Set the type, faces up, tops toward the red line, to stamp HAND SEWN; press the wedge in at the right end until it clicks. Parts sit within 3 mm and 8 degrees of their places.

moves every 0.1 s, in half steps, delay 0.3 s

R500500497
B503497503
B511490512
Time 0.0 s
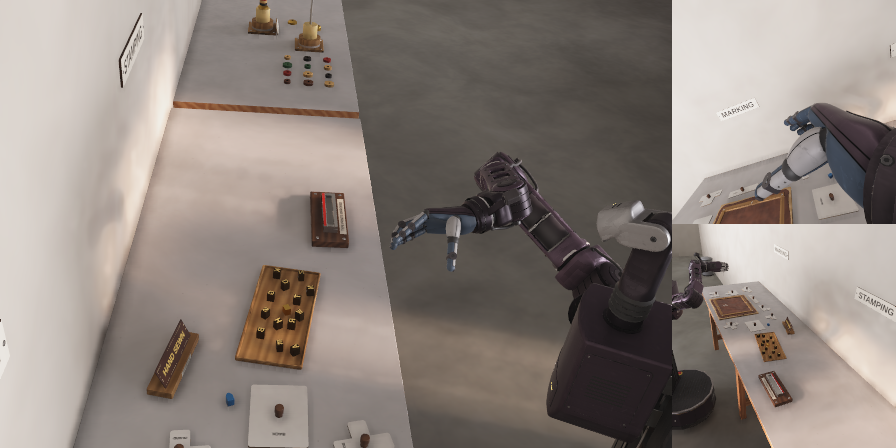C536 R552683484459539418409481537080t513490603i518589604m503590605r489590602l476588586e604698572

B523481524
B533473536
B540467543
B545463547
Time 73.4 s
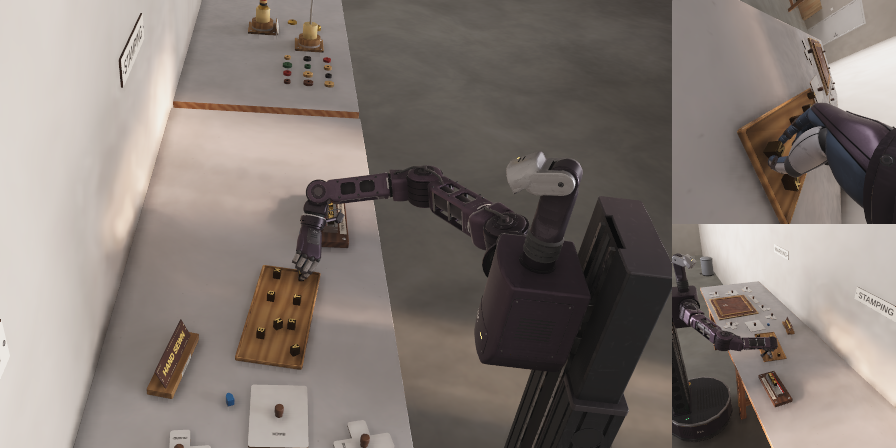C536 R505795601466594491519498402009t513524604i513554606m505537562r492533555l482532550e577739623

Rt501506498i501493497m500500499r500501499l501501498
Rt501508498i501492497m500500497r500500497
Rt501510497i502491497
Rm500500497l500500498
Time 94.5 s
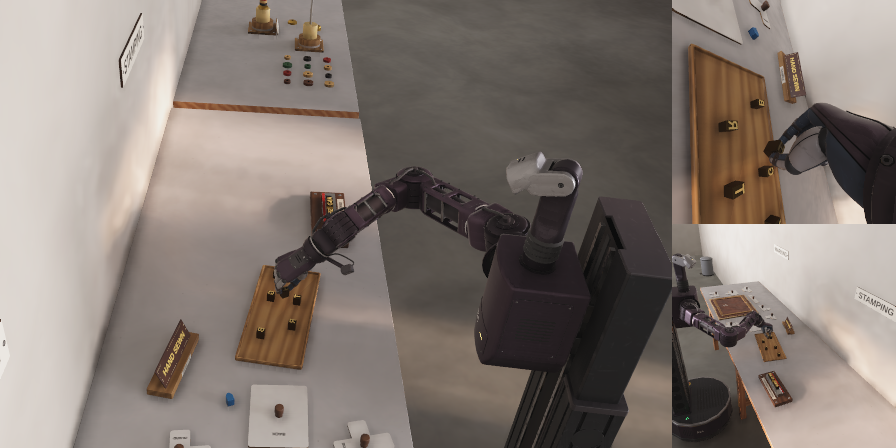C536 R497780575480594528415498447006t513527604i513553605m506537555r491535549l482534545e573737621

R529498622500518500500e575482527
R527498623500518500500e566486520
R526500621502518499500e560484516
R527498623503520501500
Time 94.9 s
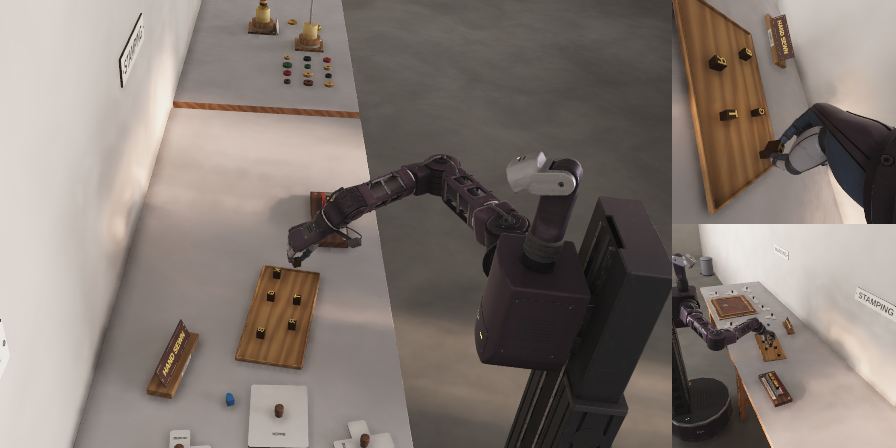C536 R503779601484594530409498458006t513527604i513553605m506537555r491535549l482534545e590732629

R529498622503520501500
R529498622500518500500
R528498620500518500500
R526498621502518499500
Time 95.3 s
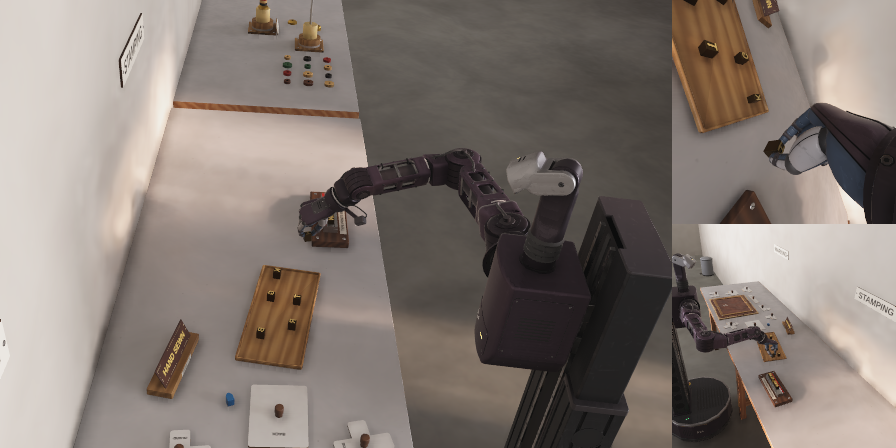C536 R509779628488594533404498471006t513527604i513553605m506537555r491535549l482534545e601729631

R527498623502518499500
R527498623502516499500
R527500614503514501500
R523502603503512501500
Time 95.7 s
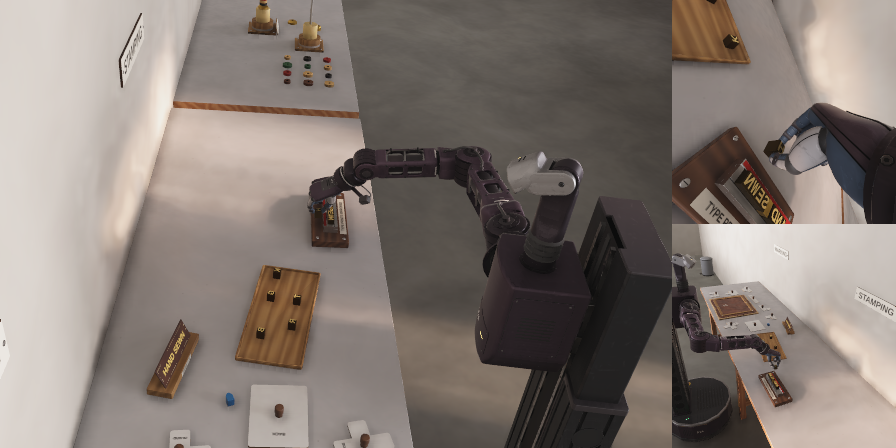C536 R515779654493594534401499483006t513527604i513553605m506537555r491535549l482534545e605728632

R520506584500508500500
R517514563500506500500
R512520537
R505520511
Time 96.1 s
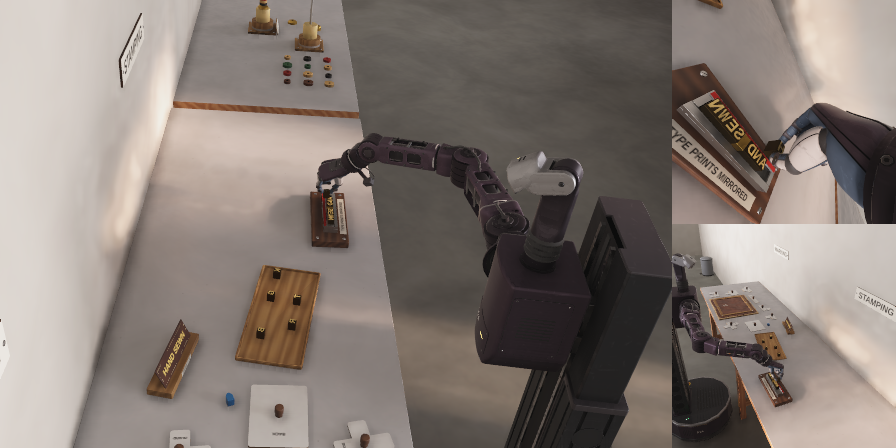C536 R520780676496594534400499491006t513527604i513553605m506537555r491535549l482534545e602730632

R502516495502502499500
hold
hold
hold
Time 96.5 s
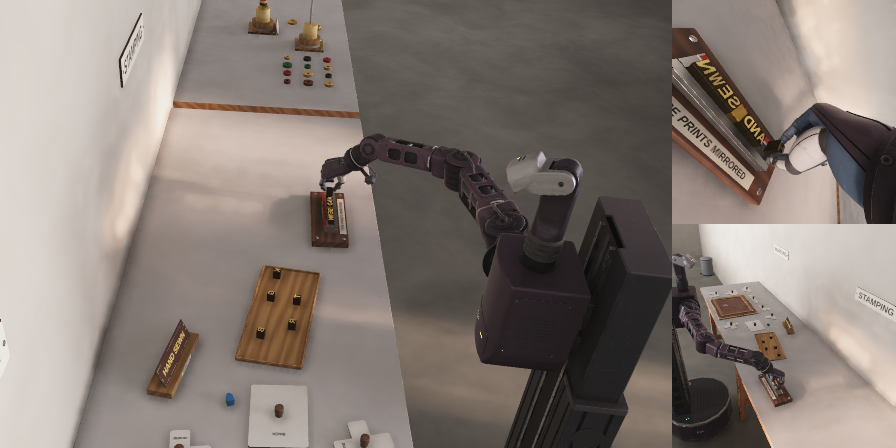C536 R522784681496594534400499493006t513527604i513553605m506537555r491535549l482534545e600731631

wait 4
R500502496
R499506494
R501510493
R501510493
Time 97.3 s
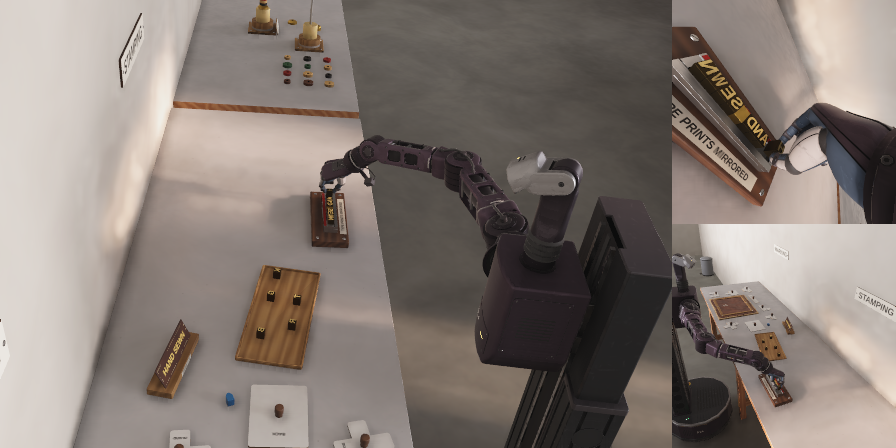C536 R522785681497594535400499494006t513527604i513553605m506537555r491535549l482534545e600732631

R502508495
R501508493
R501506493
R500504496
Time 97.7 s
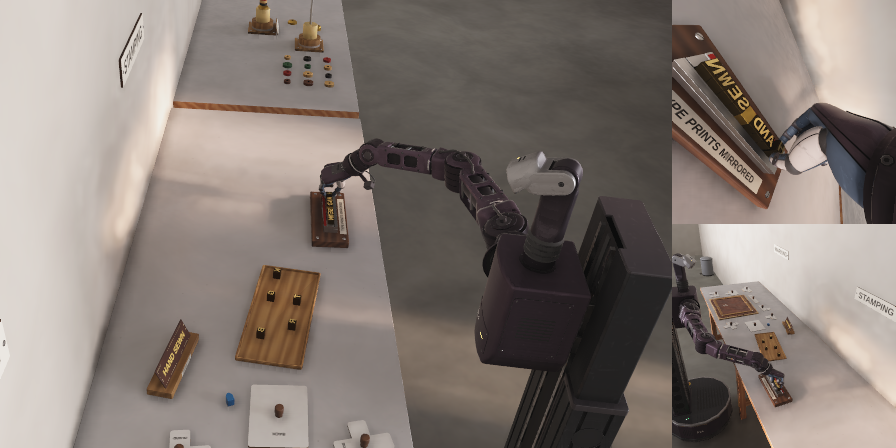C536 R522787680497594535400499494006t513527604i513553605m506537555r491535549l482534545e600732631

R501500497
hold
hold
Rt500504499i501496499
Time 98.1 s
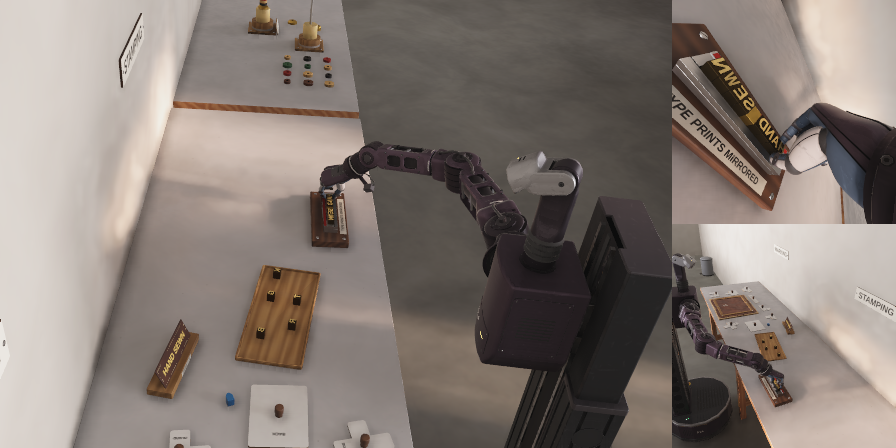C536 R522788680497594535400499494006t513527604i513553605m506537555r491535549l482534545e600732631

R501496497t500501500i500499500
Rt500498500i500502500
R501494497t500496500i500504500
R501482497t500492500i500508500m500500502r500500502l500500501
R498468492m500500505r500498503l500499502
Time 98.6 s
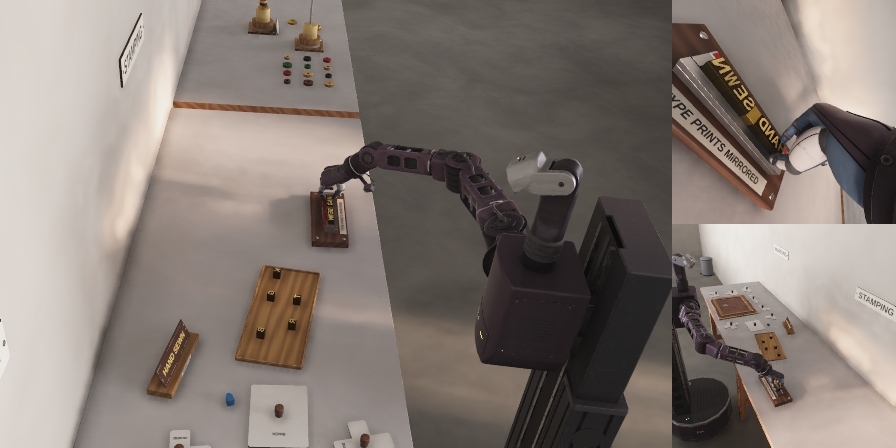C536 R522788680497594535400499494007t513526604i513554605m506537555r491535549l482534545e600732631

R491460464501498502500i500504500l501498503
R482462430503496501500m499500505r500498503
R475474398504496500500r500500502l501499502
R470488380504496500500m499500503r500500502
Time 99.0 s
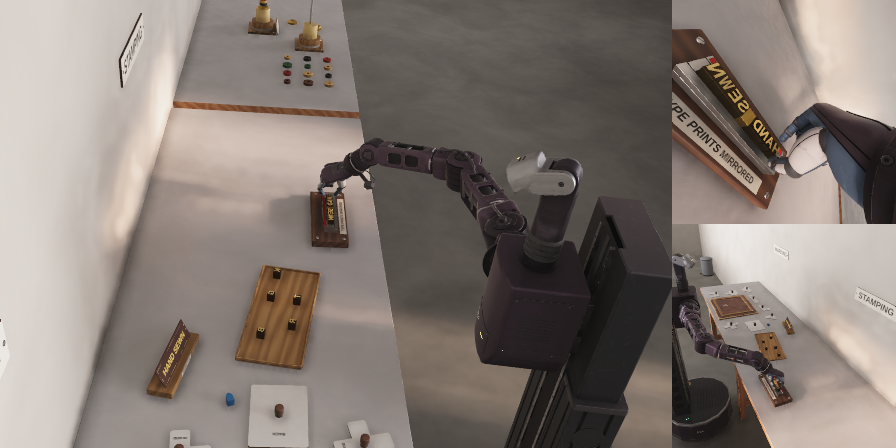C536 R522784678496594535400499494017t513519605i513561605m506537558r491534551l482533546e602730632

R467496373504494500500
R466500372504492500500m500500501r500500502l500501501
R466500372505492502500
R467500373505492502500e462506497
